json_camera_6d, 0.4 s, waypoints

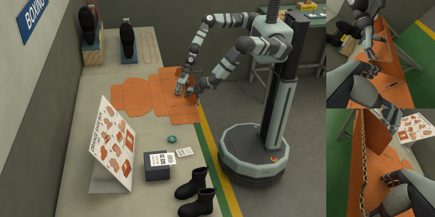R 127 -111 2029, 0 82 57, -57 46 -68, 81, tips 13 -11 103, 18 89 104, 3 95 105, -11 90 102. L 178 -54 1873, -3 77 64, 51 56 -66, 81, tips 13 10 103, 17 -88 104, 3 -90 105, -11 -90 102. Base. Camera 1890, -1 -81 -58
{"right": {"position": [0.127, -0.111, 2.029], "rotation": [0.820, 0.328, -0.469, -0.573, 0.464, -0.676], "gripper": 0.081, "thumb": [0.013, -0.011, 0.103], "index": [0.018, 0.089, 0.104], "middle": [0.003, 0.095, 0.105], "ring": [-0.011, 0.090, 0.102]}, "left": {"position": [0.178, -0.054, 1.873], "rotation": [0.862, -0.301, 0.407, 0.505, 0.561, -0.656], "gripper": 0.081, "thumb": [0.013, 0.010, 0.103], "index": [0.017, -0.088, 0.104], "middle": [0.003, -0.090, 0.105], "ring": [-0.011, -0.090, 0.102]}, "base": [0.000, 0.000, 0.000]}

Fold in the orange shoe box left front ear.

{"right": {"position": [0.129, -0.104, 2.036], "rotation": [0.821, 0.324, -0.470, -0.571, 0.485, -0.663], "gripper": 0.076, "thumb": [0.013, -0.008, 0.104], "index": [0.018, 0.089, 0.105], "middle": [0.003, 0.092, 0.106], "ring": [-0.011, 0.090, 0.102]}, "left": {"position": [0.189, -0.056, 1.904], "rotation": [0.889, -0.272, 0.367, 0.455, 0.602, -0.656], "gripper": 0.080, "thumb": [0.013, 0.011, 0.103], "index": [0.017, -0.090, 0.104], "middle": [0.003, -0.090, 0.105], "ring": [-0.011, -0.090, 0.102]}, "base": [0.000, 0.000, 0.000]}
